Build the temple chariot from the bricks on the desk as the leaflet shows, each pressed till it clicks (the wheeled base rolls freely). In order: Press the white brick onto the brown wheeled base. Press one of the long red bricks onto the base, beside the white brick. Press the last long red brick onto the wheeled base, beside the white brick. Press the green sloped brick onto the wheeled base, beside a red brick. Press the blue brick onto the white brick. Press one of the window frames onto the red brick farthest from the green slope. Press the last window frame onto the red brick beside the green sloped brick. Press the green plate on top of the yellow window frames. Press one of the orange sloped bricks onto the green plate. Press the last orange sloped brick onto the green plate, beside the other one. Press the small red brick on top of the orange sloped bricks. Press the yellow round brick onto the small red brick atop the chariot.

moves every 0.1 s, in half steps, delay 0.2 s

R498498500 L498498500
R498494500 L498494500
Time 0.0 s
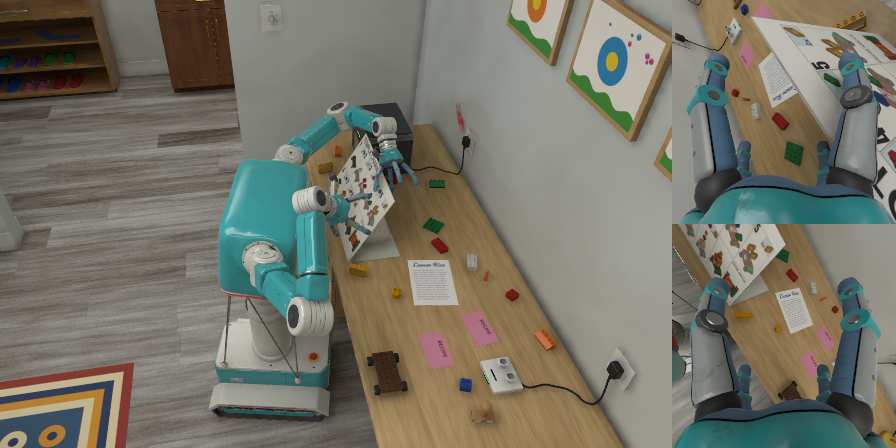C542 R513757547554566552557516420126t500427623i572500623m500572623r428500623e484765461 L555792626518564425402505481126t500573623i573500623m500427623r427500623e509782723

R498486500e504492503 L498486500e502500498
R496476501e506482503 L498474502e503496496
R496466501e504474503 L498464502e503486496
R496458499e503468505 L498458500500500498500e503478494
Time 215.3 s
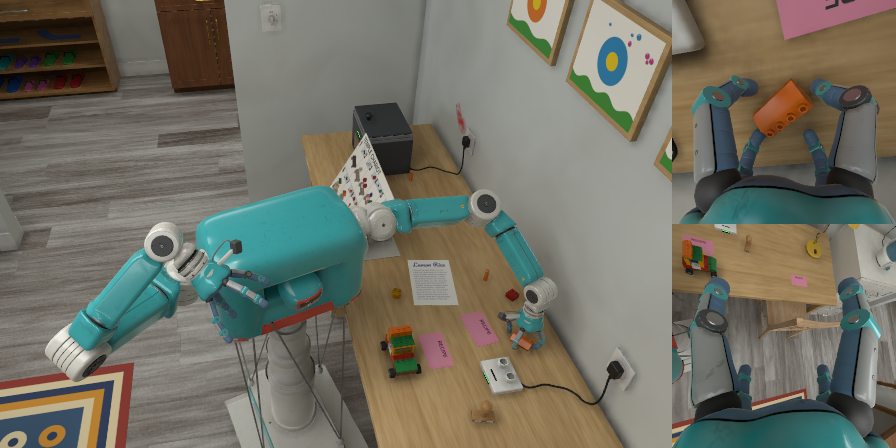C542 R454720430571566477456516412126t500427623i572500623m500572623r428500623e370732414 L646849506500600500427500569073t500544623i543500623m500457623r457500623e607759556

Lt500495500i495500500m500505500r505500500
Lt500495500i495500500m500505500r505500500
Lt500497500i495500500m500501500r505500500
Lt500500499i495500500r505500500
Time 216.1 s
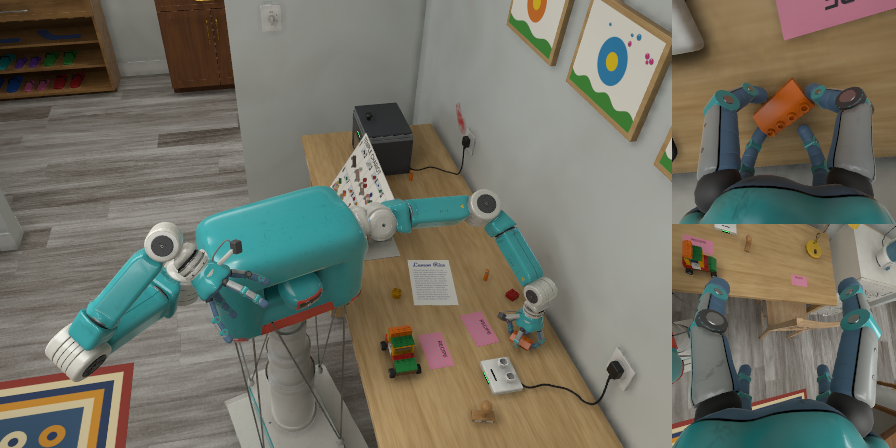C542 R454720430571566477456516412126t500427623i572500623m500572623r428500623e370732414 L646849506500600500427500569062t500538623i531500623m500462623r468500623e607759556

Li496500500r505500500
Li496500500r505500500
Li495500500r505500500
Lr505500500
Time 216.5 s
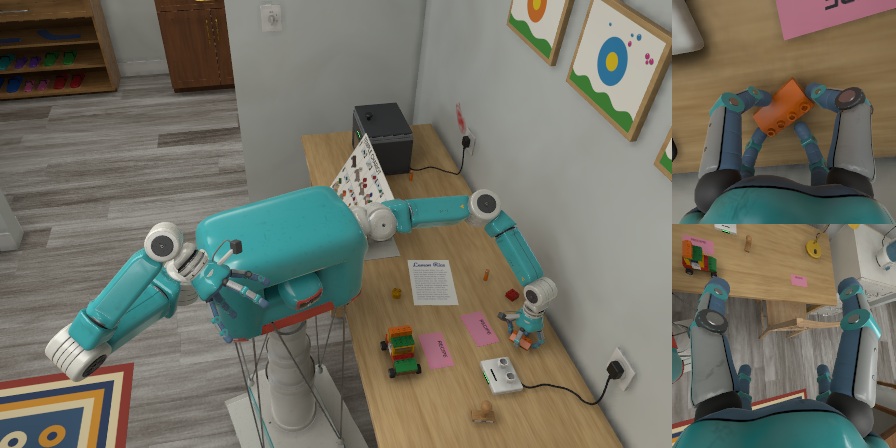C542 R454720430571566477456516412126t500427623i572500623m500572623r428500623e370732414 L646849506500600500427500569063t500538624i526500623m500462623r474500623e607759556

Lt500500499i495500500r505500500
Li495500500r505500500
Li495500500r505500500
Li501500500r505500500
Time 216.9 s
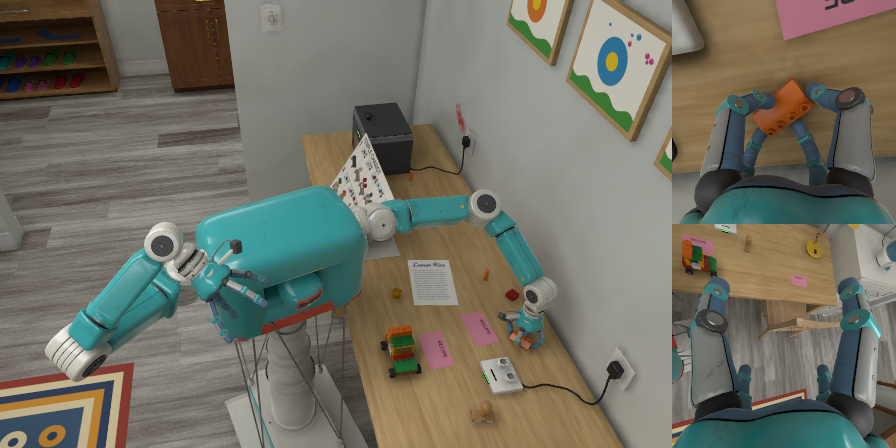C542 R454720430571566477456516412126t500427623i572500623m500572623r428500623e370732414 L646849506500600500427500569063t500538624i522500623m500462623r479500623e607759556

Li499500500r502500500
Lt500493499i490500496m500511498r510500495
Lt500492499i487500495m500512497r511500494
Lt500492498i487500494m500512497r511500494
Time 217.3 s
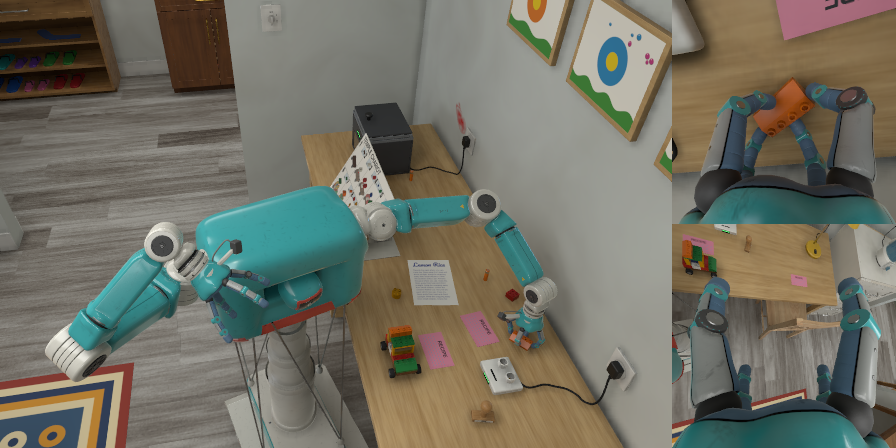C542 R454720430571566477456516412126t500427623i572500623m500572623r428500623e370732414 L646849506500600500427500569062t500538623i520500623m500462623r483500624e607759556

Lt500491498i487500494m500513497r512500494
Lt500490498i486500494m500514497r513500494
Li486500494m500516496r514500493
Lt500489497i485500493m500517495r515500492
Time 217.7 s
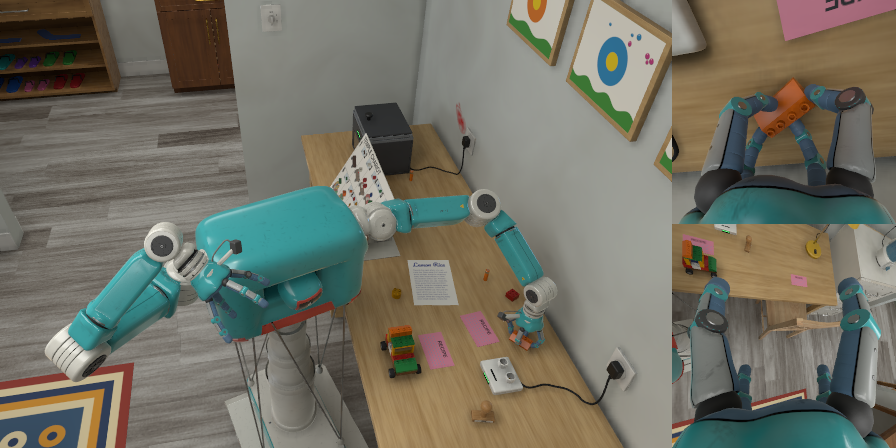C542 R454720430571566477456516412126t500427623i572500623m500572623r428500623e370732414 L646848506500600500427500569059t500536623i518500623m500464623r484500622e607759556

Lt500488497i484500492m500518495r516500492
Lt500487496i483500491m500520494r517500491
Lt500486496i482500490m500521493r518500490
Lt500485496i481500490m500522493r519500489
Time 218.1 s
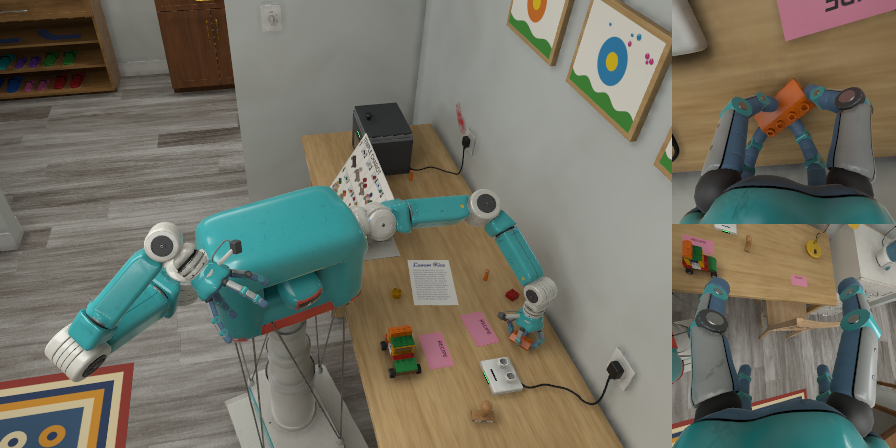C542 R454720430571566477456516412126t500427623i572500623m500572623r428500623e370732414 L646848506500600500427500569058t500536623i517500622m500464623r484500622e607759556

Lt500484495i480500490m500524492r520500488
Lt500483495i480500489m499525491r521500488
L500502503t500482494i479500488m499526490r522500487
Lt500481494i478500487m499527490r523500486
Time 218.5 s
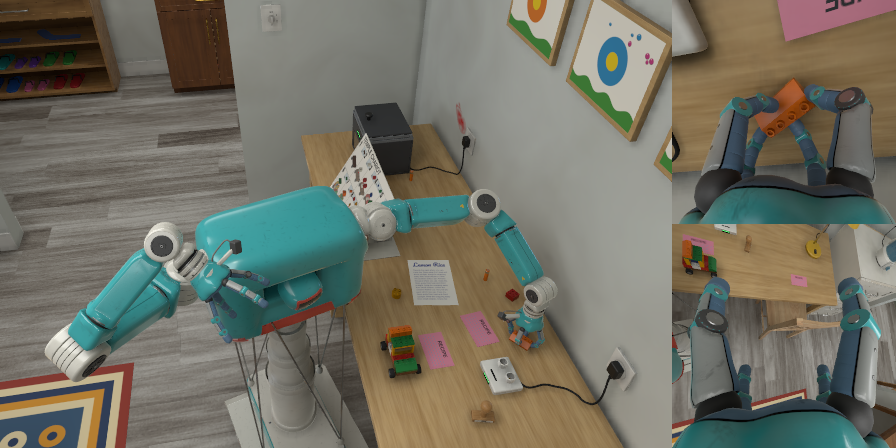C542 R454720430571566477456516412126t500427623i572500623m500572623r428500623e370732414 L646848506500600500427500569058t500536623i517500622m500465623r485500622e607759556

Lt500480493i477500486m499528489r524500485
Lt500479493i476500486m499530488r525500484
Lt500478492i475500485m499531487r526500483
Lm499532487r527500483
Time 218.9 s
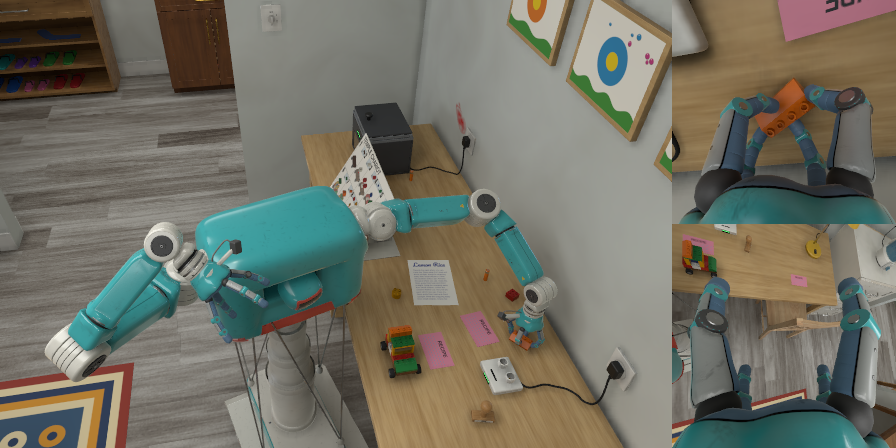C542 R454720430571566477456516412126t500427623i572500623m500572623r428500623e370732414 L646848506500600500427500569058t500536623i516500621m500465623r485500622e607759556

Lt500477491i474500483m499533485r528500481
L500496503t500476491i473500483m499534485
L500462503501500498500t500475490i472500482m499535484r529500480
L500424503501500496500t500474489m499537482r530500479
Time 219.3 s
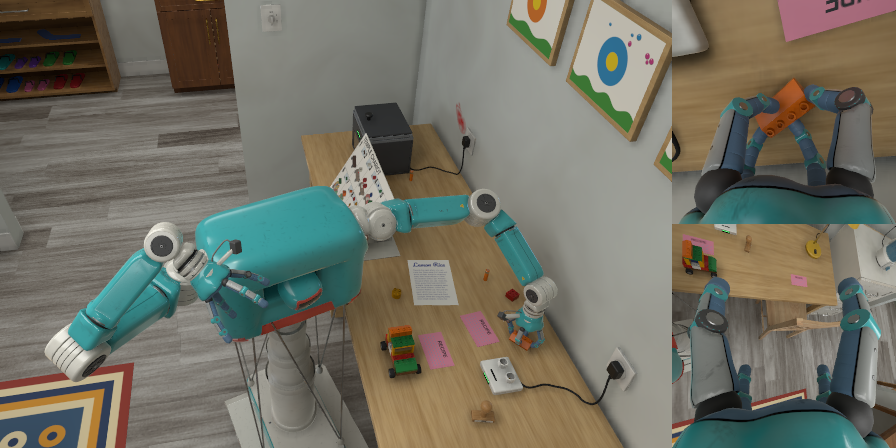C542 R454720430571566477456516412126t500427623i572500623m500572623r428500623e370732414 L646848506500600500427500569057t500536622i516500621m500465623r485500622e607759556

L500394500499500492500t500473489m498538481r531500478
L497384500495500486500t500472488i474500482m498539480r532500477
L498384503490500470500i473500481m498540479r533500476
L496388502487500455500t500471487i472500480m498540478r533500474
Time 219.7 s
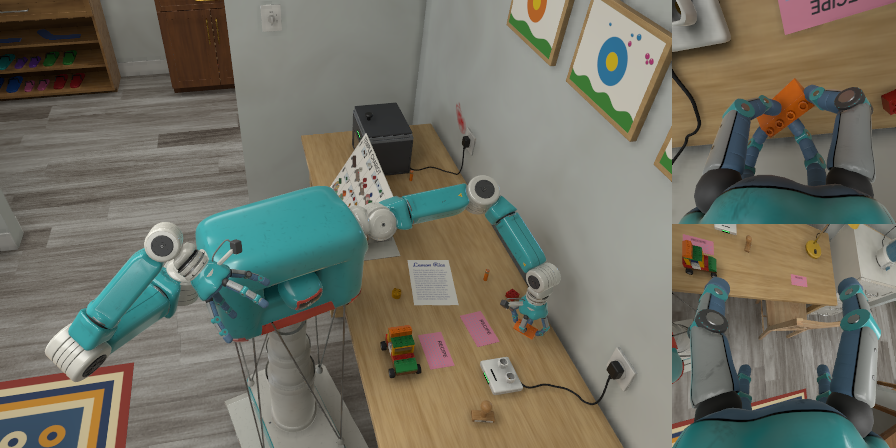C542 R454720430571566477456516412126t500427623i572500623m500572623r428500623e370732414 L646834506503600500427502569057t500535622i513500621m500465623r485500622e606750559

L493394502486500449500t500470486i471500479m498541477r534500473
L494406501485500451500t500469486i471500478m498542476r535500472
L496424502487500457500t500468485i470500477m497543475r536500471
L497442500490500467500t500468484i469500476m497544473r536500470
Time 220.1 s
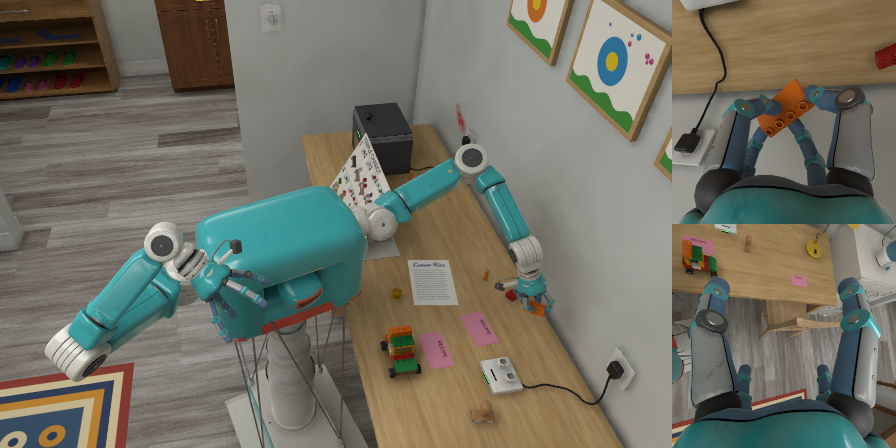C542 R454720430571566477456516412126t500427623i572500623m500572623r428500623e370732414 L646806506538592490434534567057t500535622i513500621m500465623r485500622e597729569

L498468499493500482500t500467484m497545473r537500469
Lt500466483i468500474m497545471r538500468
Lt500466482i467500473m497546470r538500466
Lt500465481i466500472m497547469r539500465
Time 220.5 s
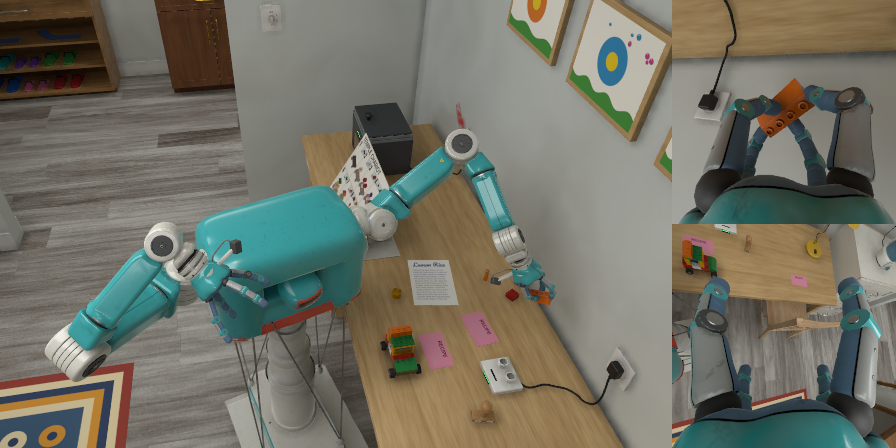C542 R454720430571566477456516412126t500427623i572500623m500572623r428500623e370732414 L646796506555582484443551564057t500535622i513500621m500465623r485500622e590719573

L499498502m497547468r539500464 B499500500
Lm497547468 B490500500
Lm497547468 B476500500
Li466500473m497547468 B463500500
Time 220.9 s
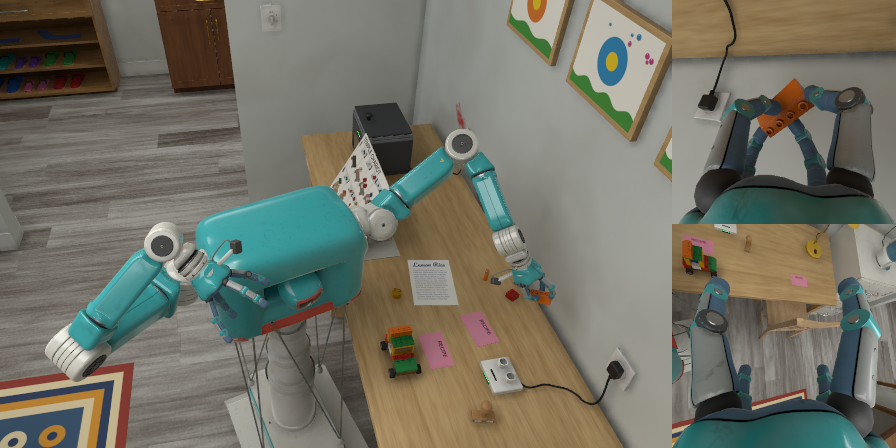C542 R454720430571566477456516412126t500427623i572500623m500572623r428500623e370732414 L646796506555582484443551564056t500535622i513500621m500465623r485500622e590719573

Lm496547468 B458500499
Li467500473m496547468 B460500499
Lm496547468r540500464 B470500499
Lm496547468 B485500499
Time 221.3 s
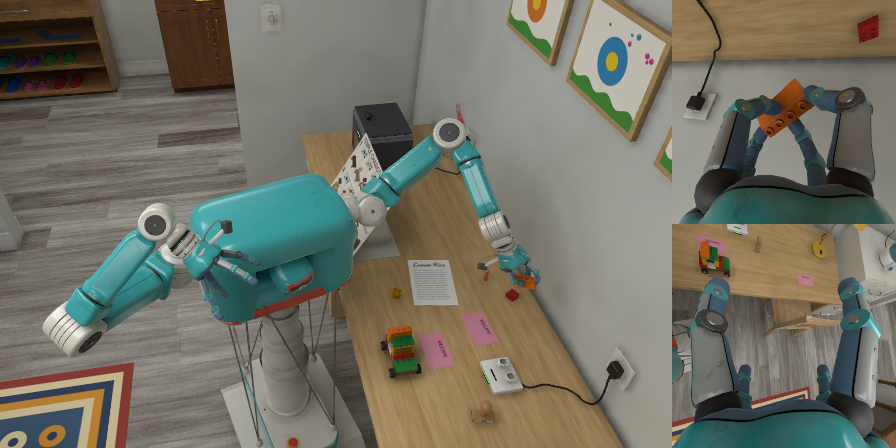C542 R448720444572566477456516412126t500427623i572500623m500572623r428500623e364732427 L640796520555582484443551564056t500535622i513500621m500465623r485500622e584719586

Li467500474m496547468
Lm496547468
Lm496547467
R498496506 Lm496547467r540500463
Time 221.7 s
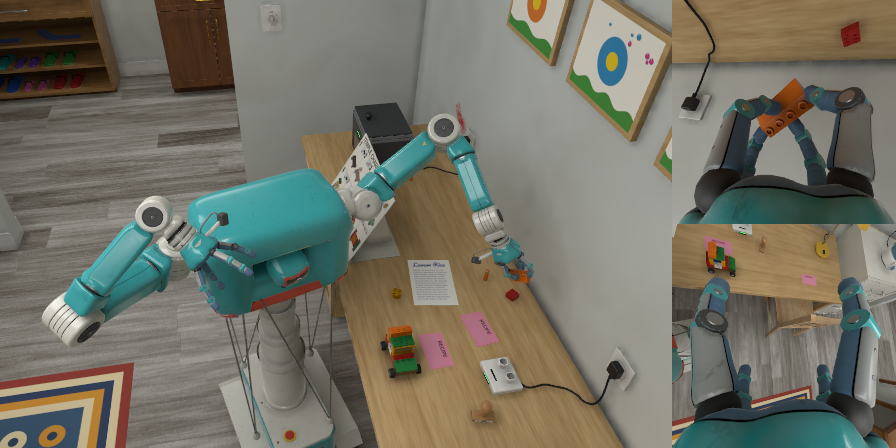C542 R445720450571566477456516412126t500427623i572500623m500572623r428500623e360732434 L637796526555582484443551564056t500535622i513500621m500465623r485500622e581719593

Lm496547467
Li468500475m496547467
Lm496547467
Lt500464480m496547467
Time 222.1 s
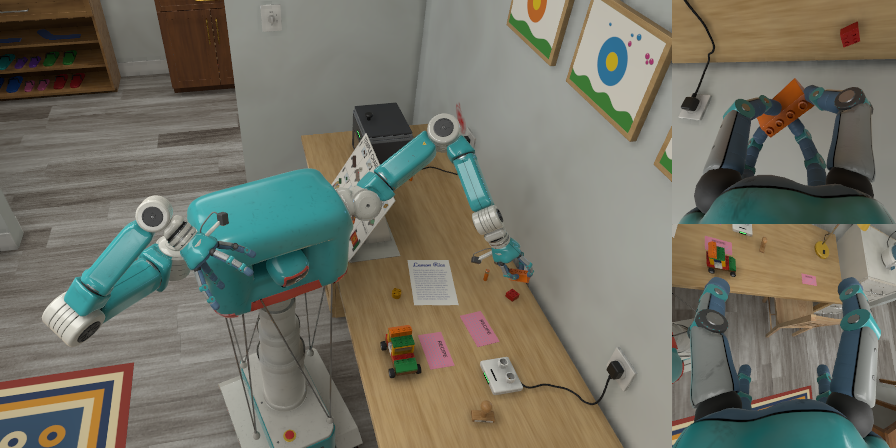C542 R445720450571566477456516412126t500427623i572500623m500572623r428500623e360732434 L637796527555582484443551564056t500535622i513500621m500465623r485500622e581719593

Li468500476m496547467
L496498499m495547467 B500500500
L465502486494492508500i469500476m495547467
L429508471489482517500m495547467
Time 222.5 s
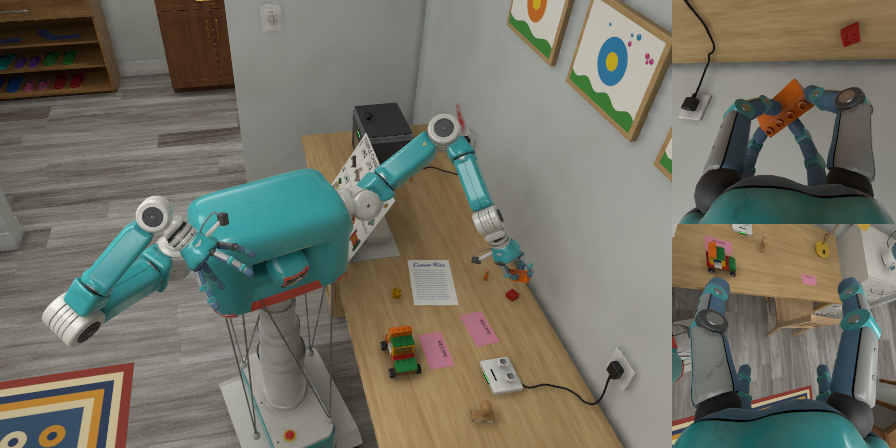C542 R445720450571566477456516412126t500427623i572500623m500572623r428500623e360732434 L637796526555582484443551564056t500535622i513500621m500465623r485500622e581719593

L405512459487476523500i469500477m495547467
L394514454485472526500m495547467
L393516452485470526500m495547466
L390516453486470527500m495547466
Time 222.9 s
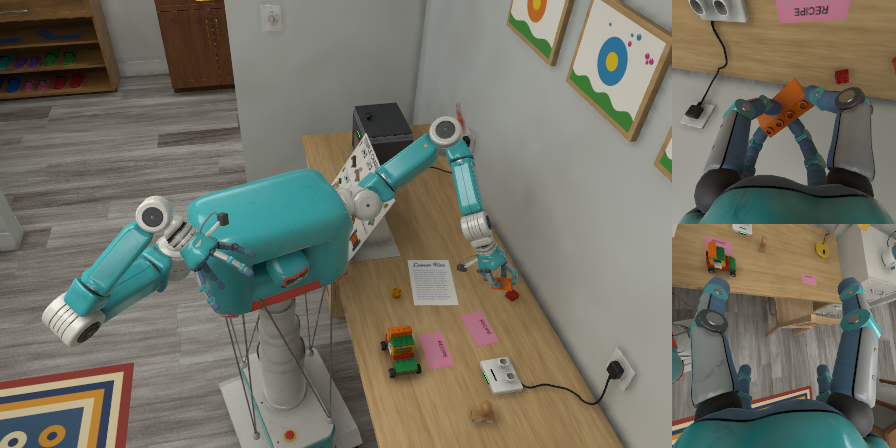C542 R445720450571566477456516412126t500427623i572500623m500572623r428500623e360732434 L623799520548587485430548553056t500535622i513500621m500465623r485500622e583721592

L390514453488470526500m495547466
L390514453489470527500i470500478m495547466
L393516452492470527500m495547466
L393516452492468527500m495547466e538584428
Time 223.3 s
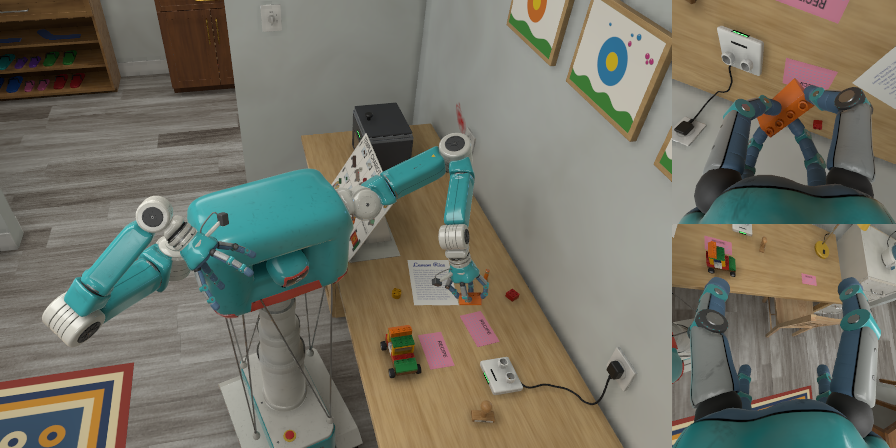C542 R445720450571566477456516412126t500427623i572500623m500572623r428500623e360732434 L596803508531594484410535528056t500535622i513500621m500465623r485500622e590732587

L393514452492468527500i470500479m495547466e528580418
L393514455495468526500m495547466e518578411
L396520455496468525500i471500479m495547466e507576402
L405524457497470523500m494547466
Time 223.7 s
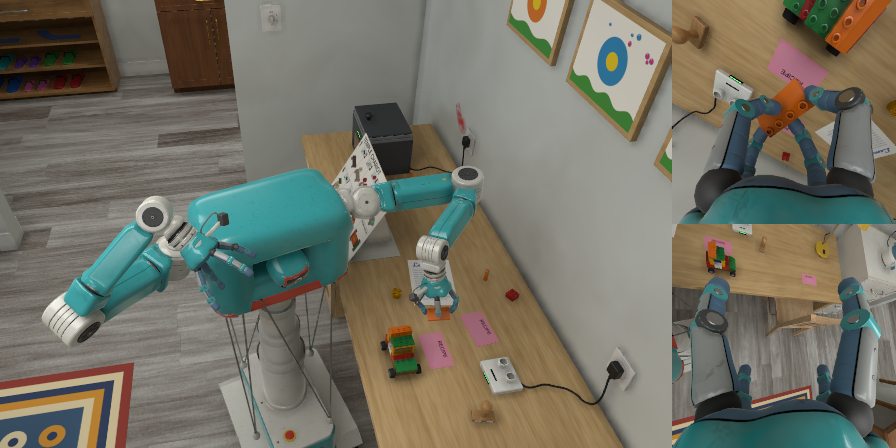C542 R445720450571566477456516412126t500427623i572500623m500572623r428500623e360732434 L571807497515598484401516504056t500535622i513500621m500465623r485500622e598750571

L428534469498478519500i471500480m494547466
L457540484499488512500m494547466
L481526493498494506500m494547466
L494508498m494547466
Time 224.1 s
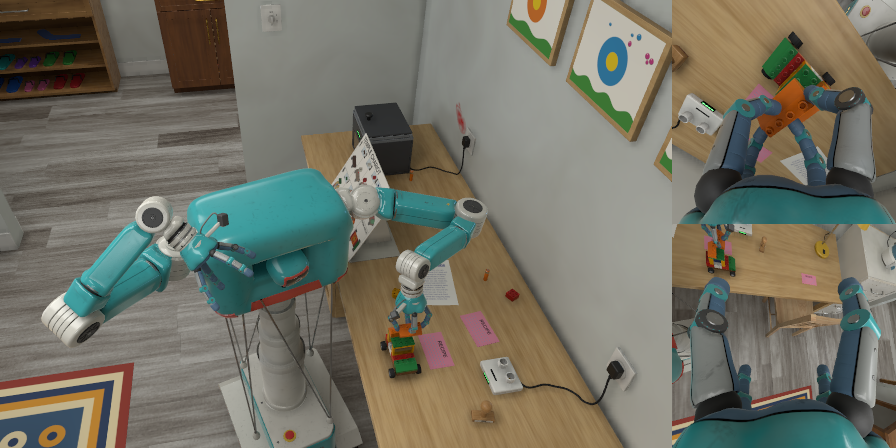C542 R445720450571566477456516412126t500427623i572500623m500572623r428500623e360732434 L552814489503599485401501485056t500535622i513500621m500465623r485500622e599765552

Lm494547466
Li472500481m494547466
L500498503m494547466
Lm494547465
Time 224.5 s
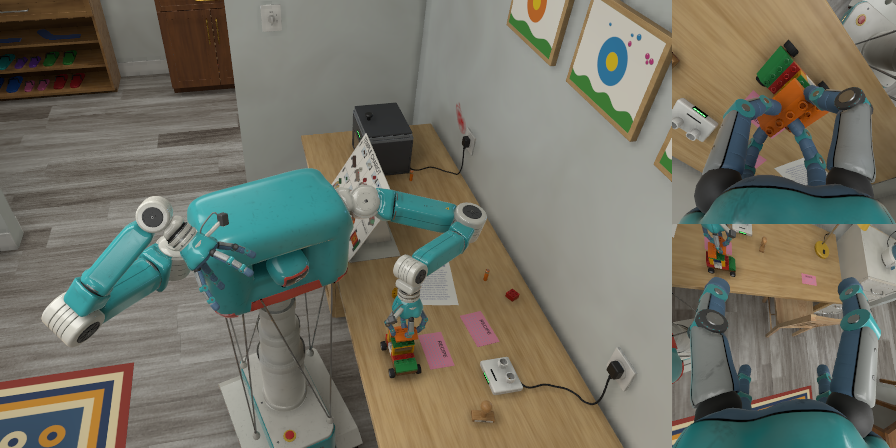C542 R445720450571566477456516412126t500427623i572500623m500572623r428500623e360732434 L551817488502599484401499483056t500535622i513500621m500465623r485500622e598769551

Li498500497m500547466r519500488
Li510500500r489500501
Li520500506r480500506
Li520500506r480500505
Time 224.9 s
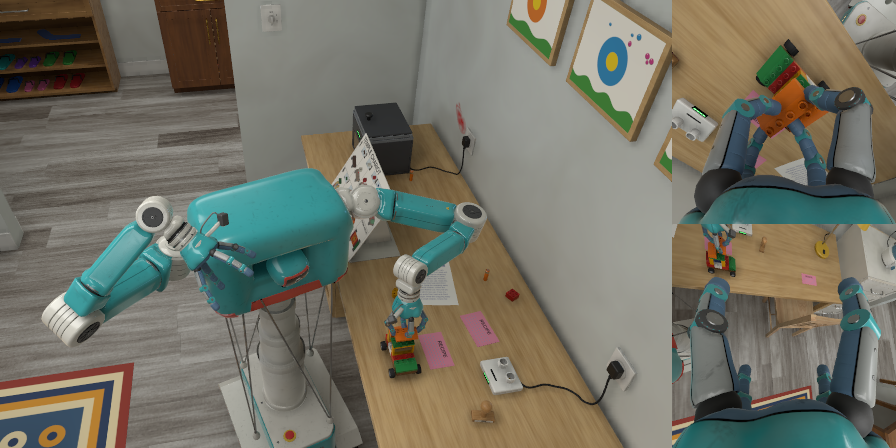C542 R445720450571566477456516412126t500427623i572500623m500572623r428500623e360732434 L551817489502599484401499483056t500535622i513500621m500465623r485500622e598769551

Li521500504r479500503
Li521500501r478500501
Li522500500r478500500
Li522500498r478500498
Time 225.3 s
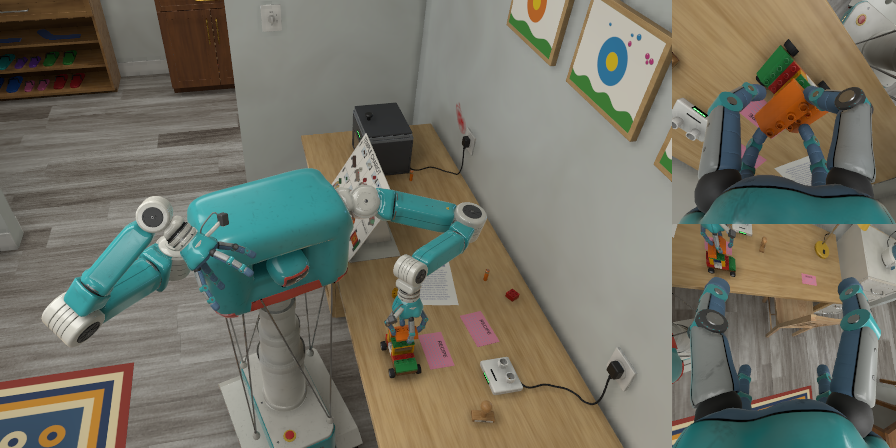C542 R445720450571566477456516412126t500427623i572500623m500572623r428500623e360732434 L551817489502599484401499483056t500535622i537500626m500465622r462500627e598769551

Li522500496r478500495
Li521500494r479500494
Li521500492r479500492
hold
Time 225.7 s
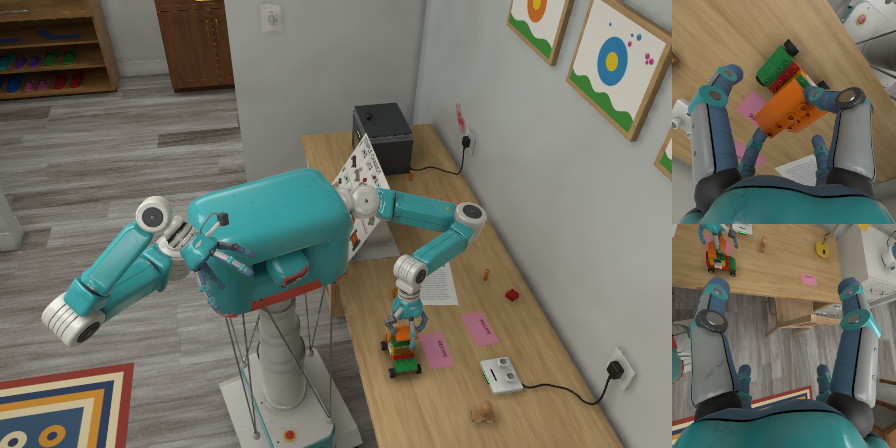C542 R445720450571566477456516412126t500427623i572500623m500572623r428500623e360732434 L551817489502599484401499483056t500535622i563500624m500465622r435500624e598769551

hold
Li504500499r492500496
Li512500493r485500489
Li513500492r485500489
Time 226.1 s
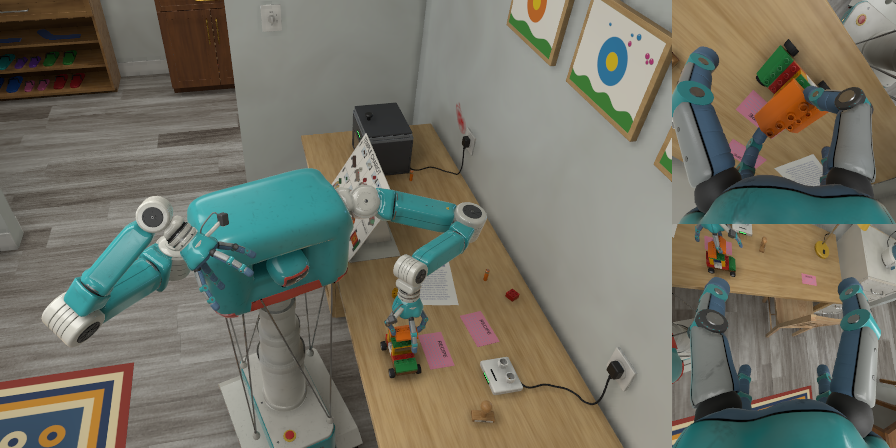C542 R445720450571566477456516412126t500427623i572500623m500572623r428500623e360732434 L551817489502599484401499483056t500535622i580500618m500465622r418500618e598769551

Li512500491
Li509500494
Li506500495
hold
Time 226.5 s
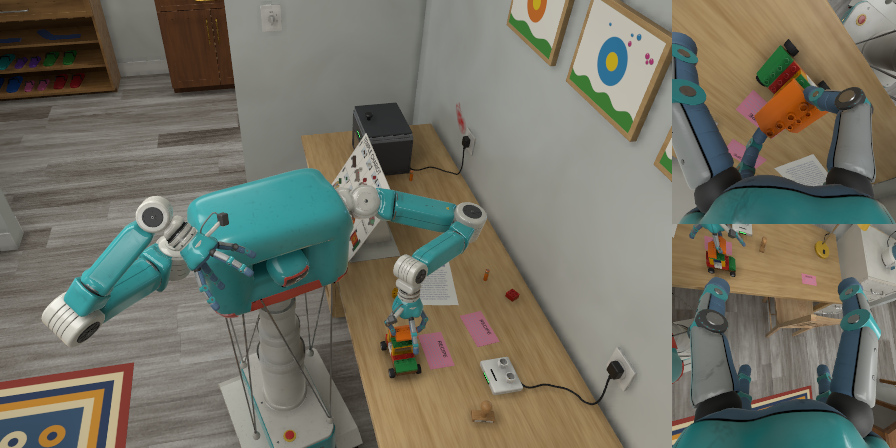C542 R445720450571566477456516412126t500427623i572500623m500572623r428500623e360732434 L551817489502599484401499483056t500535622i592500611m500465622r404500608e598769551

Li501500499
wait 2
L495500506
L491502511497498500500
L494504511
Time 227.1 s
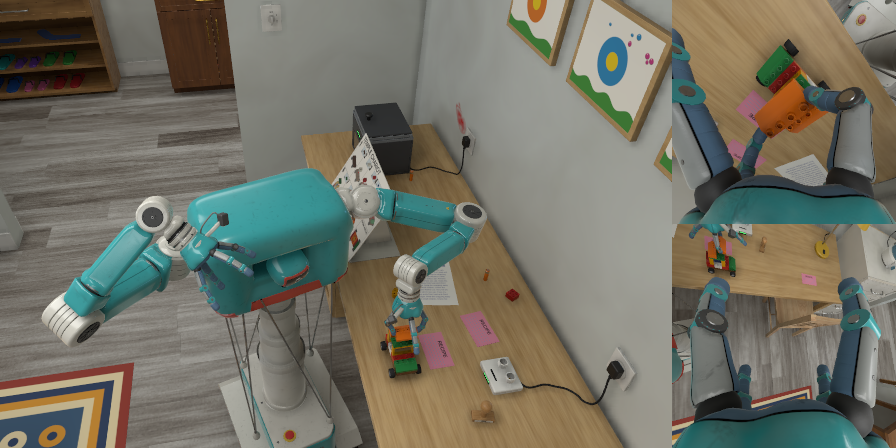C542 R445720450571566477456516412126t500427623i572500623m500572623r428500623e360732434 L551817489502599484401499483056t500535622i598500606m500465622r403500607e598769551

L499506504
L499514502
L499520502
L499520502
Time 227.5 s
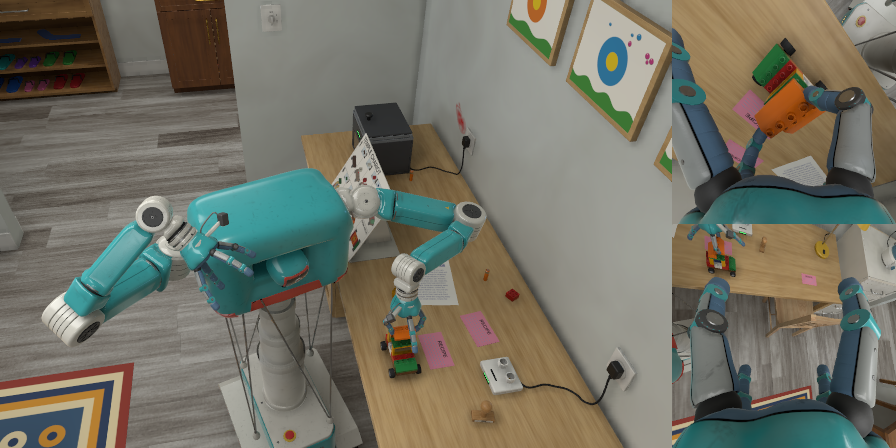C542 R445720450571566477456516412126t500427623i572500623m500572623r428500623e360732434 L550818490502599483402499482056t500535622i598500606m500465622r403500607e598769552

L499514504
L499510504
L499506502
L500504500
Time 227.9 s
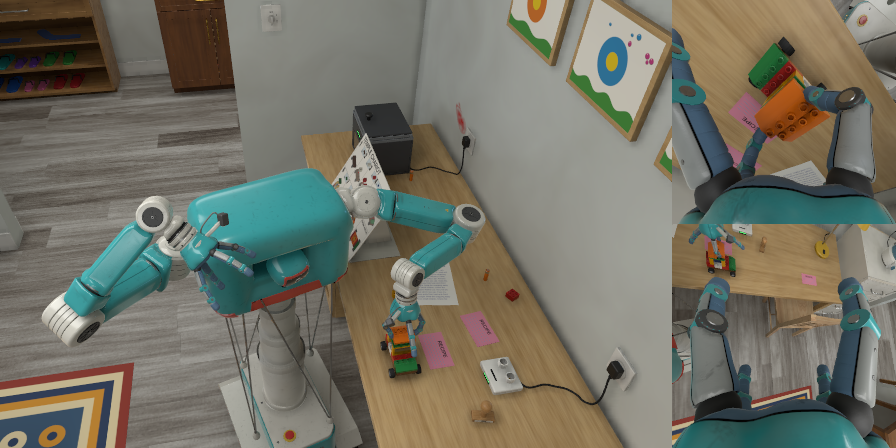C542 R445720450571566477456516412126t500427623i572500623m500572623r428500623e360732434 L550823490502599483402499482056t500535622i598500606m500465622r403500607e598772553

L500504500
hold
hold
hold
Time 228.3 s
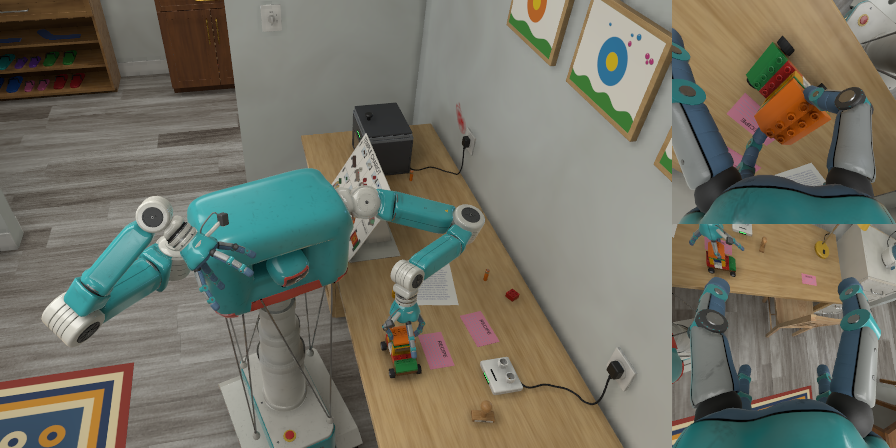C542 R445720450571566477456516412126t500427623i572500623m500572623r428500623e360732434 L550824490502599483402499482056t500535622i598500606m500465622r403500607e598773553

L499506502
L499514502
L500520503
L500524503
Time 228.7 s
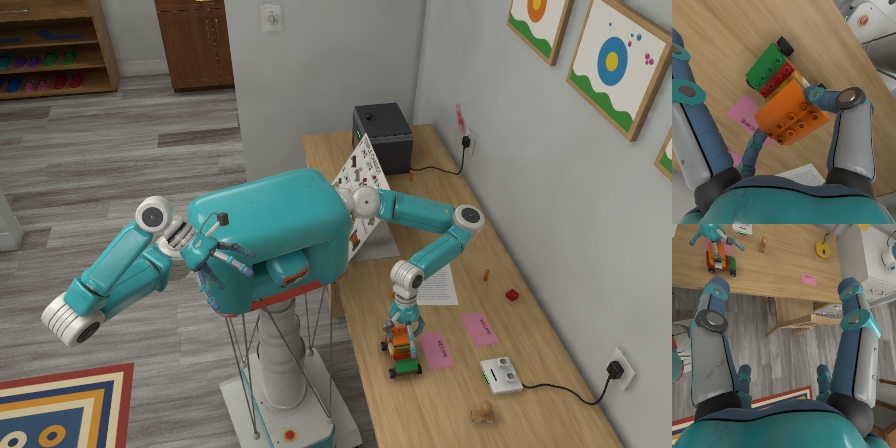C542 R445720450571566477456516412126t500427623i572500623m500572623r428500623e360732434 L550825490502598483402499482056t500535622i598500606m500465622r403500607e597773553

L500526503
L500524503
L501524506
hold
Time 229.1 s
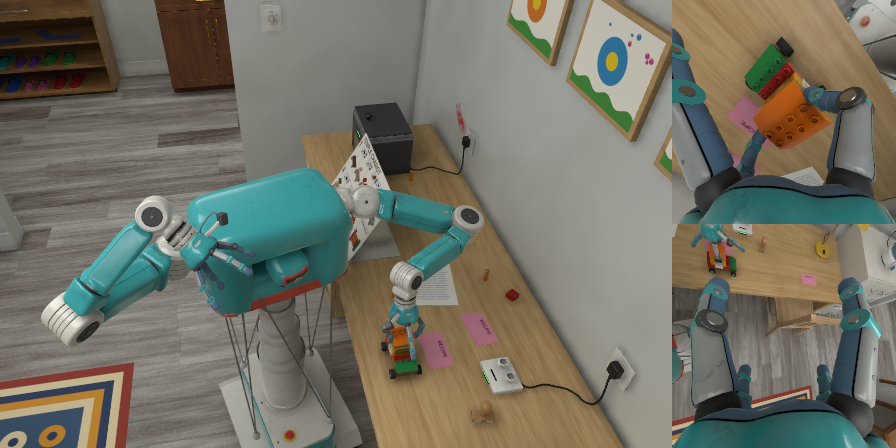C542 R444720451572566477456516412126t500427623i572500623m500572623r428500623e360732434 L550826490503598482402499482056t500534621i598500606m500464620r403500607e597774553

hold
hold
L501516506
L501510506
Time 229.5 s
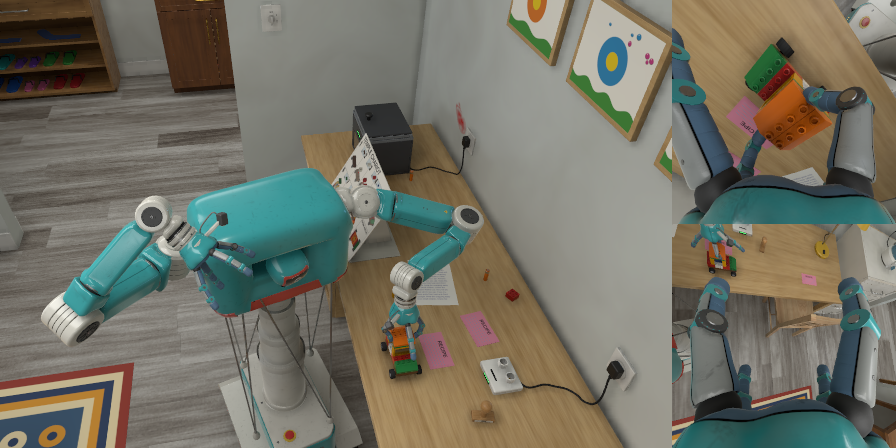C542 R444720451572566477456516412126t500427623i572500623m500572623r428500623e360732434 L550826490502598481402499482056t500534621i598500606m500464620r403500607e597774553

L500504503
L500500503
L500500503
hold
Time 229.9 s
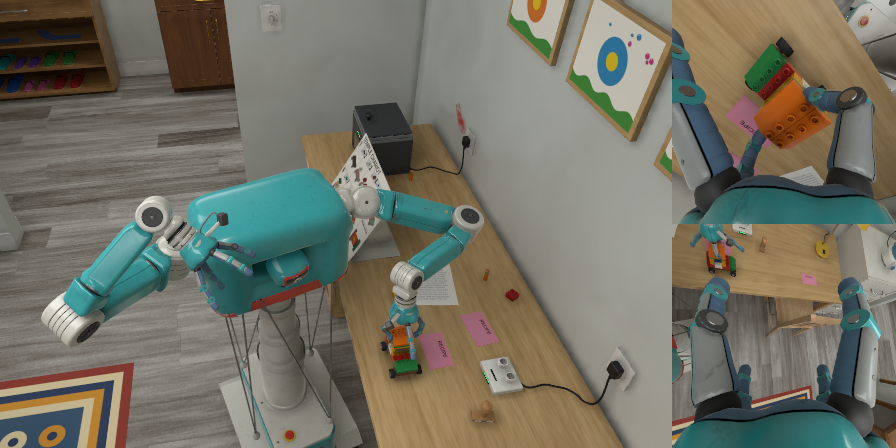C542 R445720450571566477456516412126t500427623i572500623m500572623r428500623e360732434 L550826490502598482402499482056t500534621i598500606m500465620r403500607e597774553

hold
hold
hold
Lt500470488m500545474
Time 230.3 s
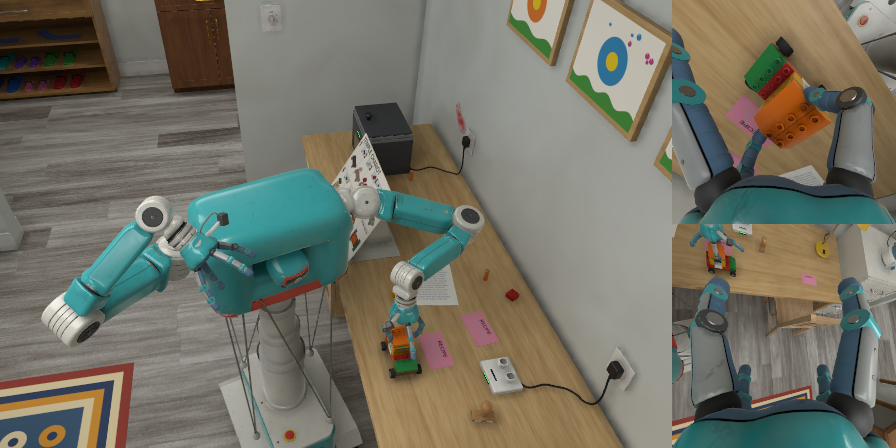C542 R445720450571566477456516412126t500427623i572500623m500572623r428500623e360732434 L550826490502598483402499482056t500534621i598500606m500465620r403500607e597774553

Lt500482496i499500501m500529491
Lt500506506m500500507r500500501
Lt500530504i498500502m500470505
Lt500535500m500463500
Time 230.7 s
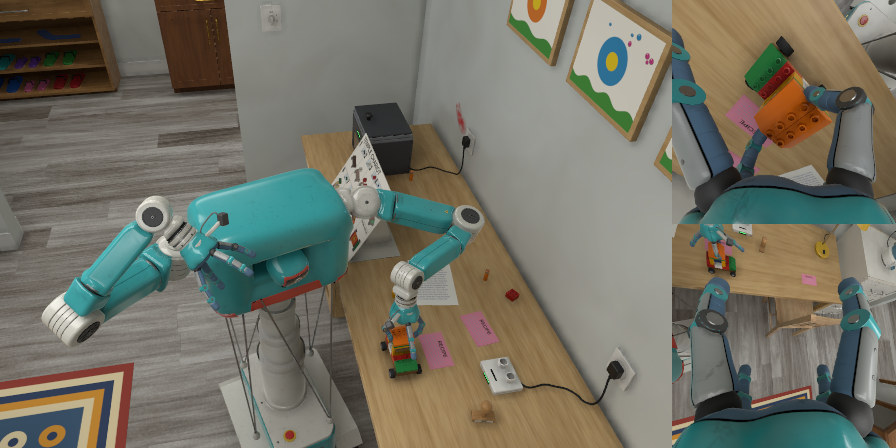C542 R445720450571566477456516412126t500427623i572500623m500572623r428500623e360732434 L550825490502598483402499482057t500535622i598500606m500465621r403500607e597773553

Lt500526497
Lt500512497r501500501
Lt500506498
hold
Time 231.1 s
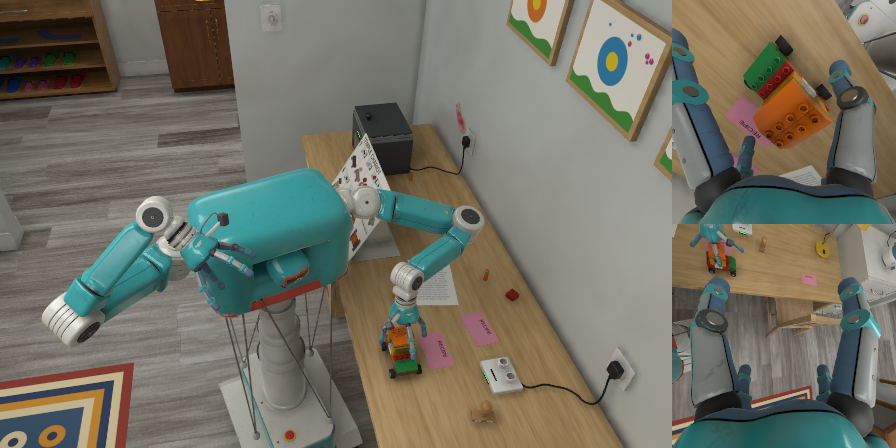C542 R445720450571566477456516412126t500427623i572500623m500572623r428500623e360732434 L550826490502599483402499482115t500565626i597500608m500437626r403500608e597774553

L510478500498498499500
L527444501494496495500t500500499
L554432499487492487500t500499500
L586446496479488478500
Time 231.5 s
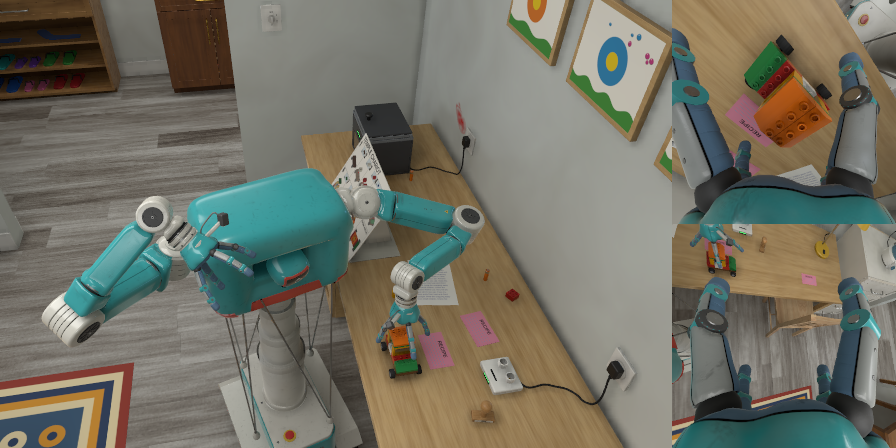C542 R445720450571566477456516412126t500427623i572500623m500572623r428500623e360732434 L550826490502599483402499482126t500574623i596500608m500428623r404500608e598772554

L608466495474486475500
L616482496471484475500
L617490502473484476500
L618496510477484477500
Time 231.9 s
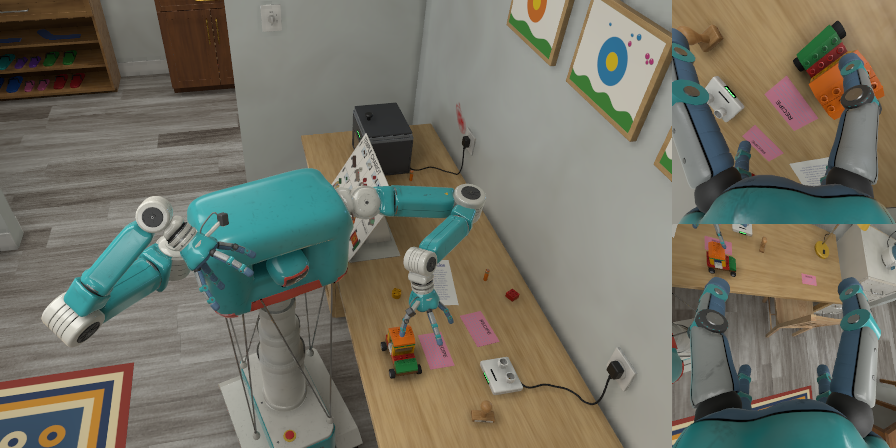C542 R445720450571566477456516412126t500427623i572500623m500572623r428500623e360732434 L566813489515595472404508474126t500573623i596500608m500428623r404500608e599760566

L617502522482482481500
L613506534488482486500
L609508546496482489500
L606512556502482491500
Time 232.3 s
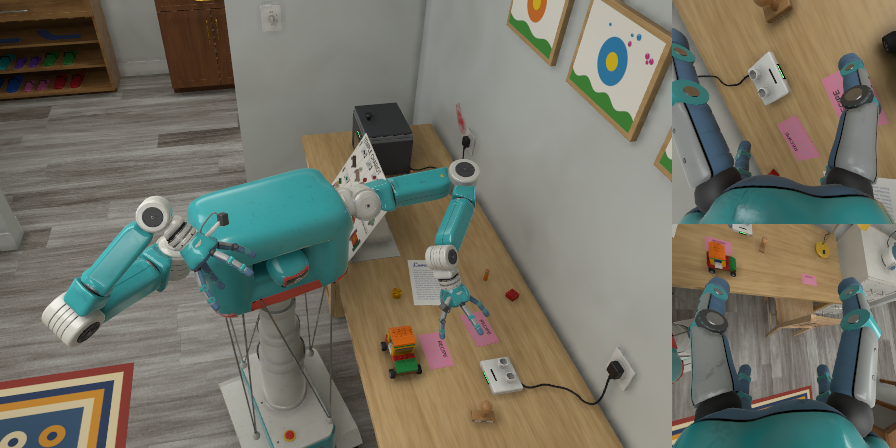C542 R445720450571566477456516412126t500427623i572500623m500572623r428500623e360732434 L593812490536584458410518460126t500573623i596500608m500428623r404500608e596748581

L601514563504480495500
L595518571507480501500
L587524577511480509500
L580528582515480517500
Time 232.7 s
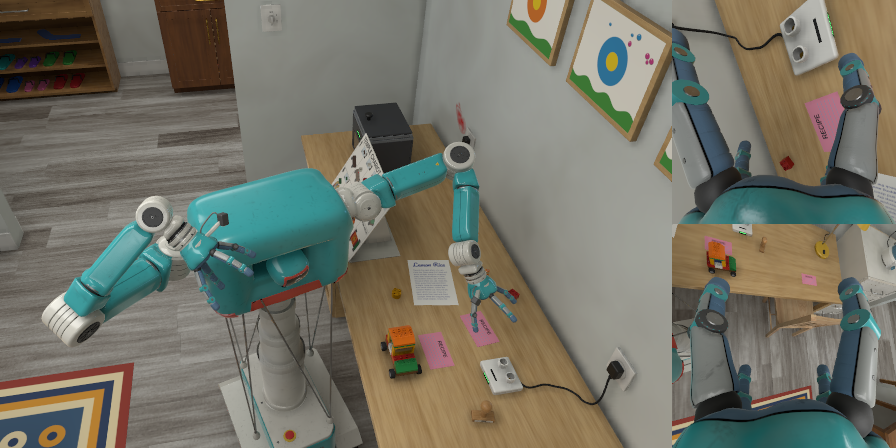C542 R445720450571566477456516412126t500427623i572500623m500572623r428500623e360732434 L617814501548579462418524448126t500573623i596500608m500428623r404500608e592738587

L568532585516480528500
L547538587518480539500
L531542584519482547500
L516550578521484552500
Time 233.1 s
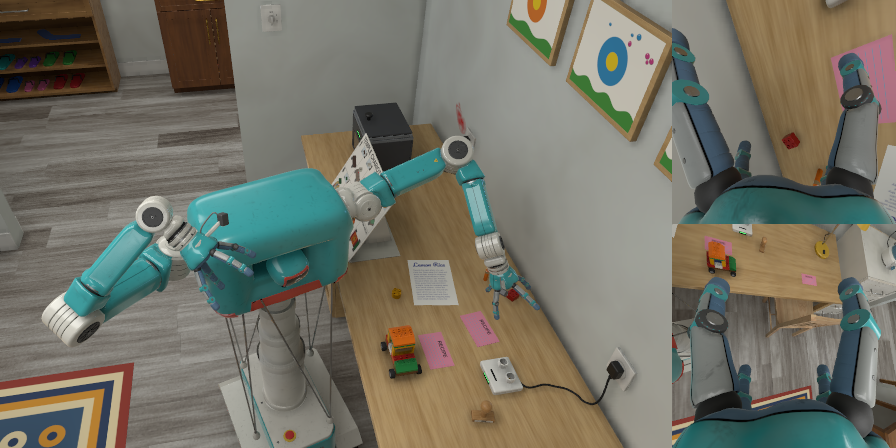C542 R445720450571566477456516412126t500427623i572500623m500572623r428500623e360732434 L638822522542588479425521437126t500573623i596500608m500428623r404500608e591734588

L507554563518486549500
L503554542513490535500
L500544526508494519500
L499522512504498508500
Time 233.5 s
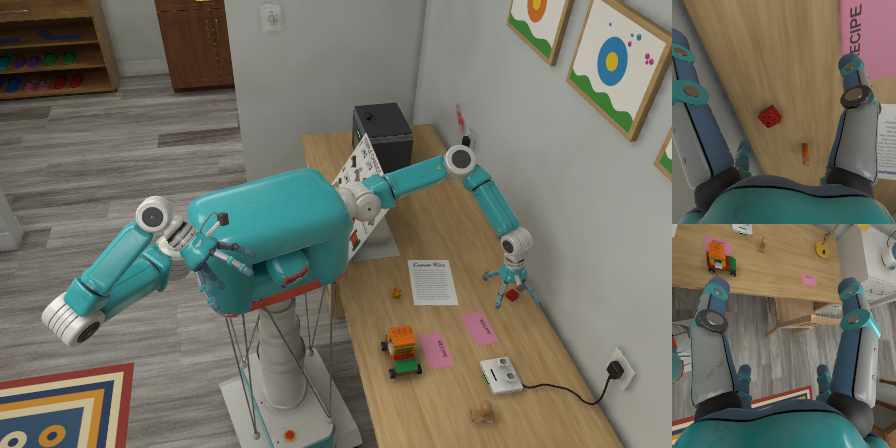C542 R445720450571566477456516412126t500427623i572500623m500572623r428500623e360732434 L641831538513599495429505430126t500573623i596500608m500428623r404500608e594744587

hold
hold
hold
hold
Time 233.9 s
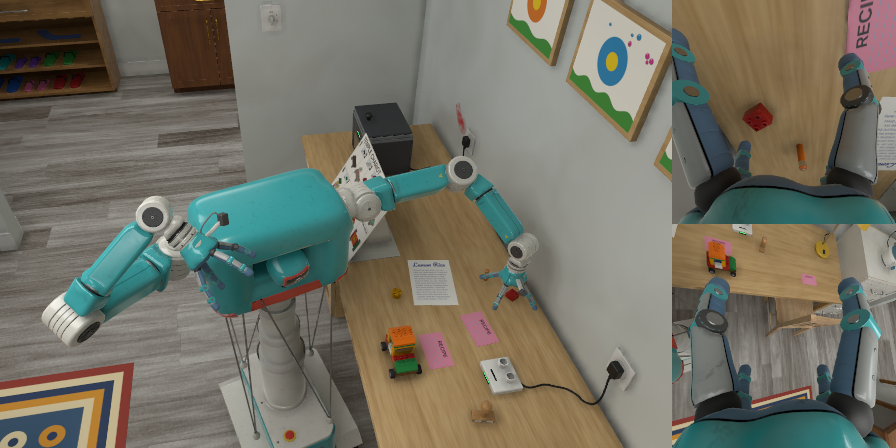C542 R445720450571566477456516412126t500427623i572500623m500572623r428500623e360732434 L641839543499600500431499427126t500573623i596500608m500428623r404500608e595750586

L502496501
hold
hold
L509502502
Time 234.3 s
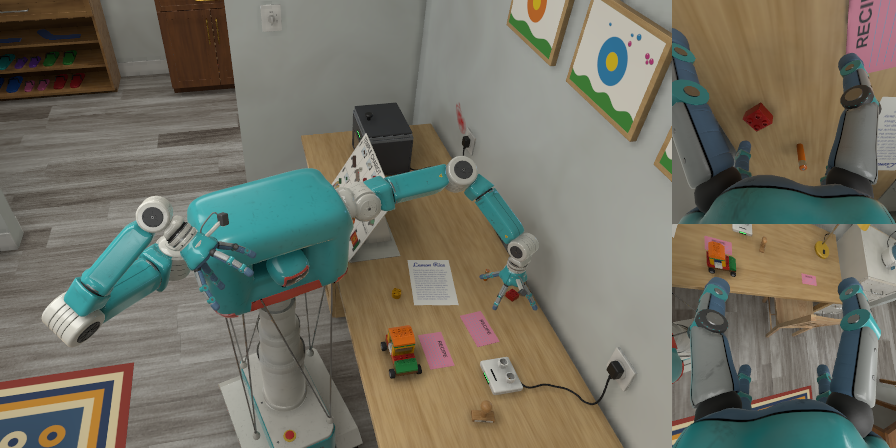C542 R445720450571566477456516412126t500427623i572500623m500572623r428500623e360732434 L641839543499600500431499427126t500573623i596500608m500428623r404500608e595750586

L513506503500498497500e505508491
L512518501
L506526502
L502532501
